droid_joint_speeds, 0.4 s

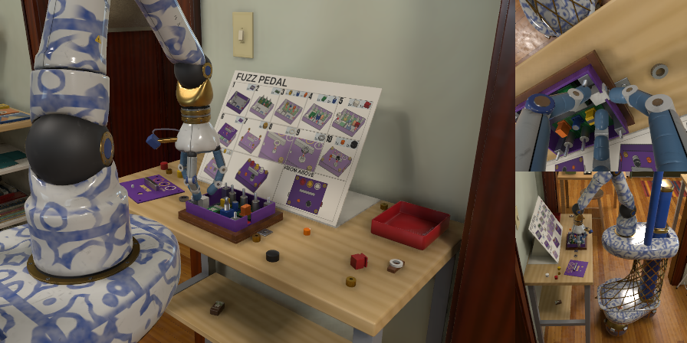R joints -35 17 -21 130 8 35 -20, 387 84 56, -1 -3 -100, 89 46 -2, 26, tips 0 -22 147, 17 10 145, -18 11 147. Torso joints 532. Base. Camera -272 -591 432, 74 58 -34, 62 -78 0

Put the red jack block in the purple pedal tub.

[-0.02, -0.06, -0.02, -0.02, -0.04, 0.07, 0.04, 0.81, 0.000, 0.003, -0.003, 0.003, 0.002, 0.003, 0.000, 0.000, 0.000, 0.000, 0.000, 0.000, 0.000]
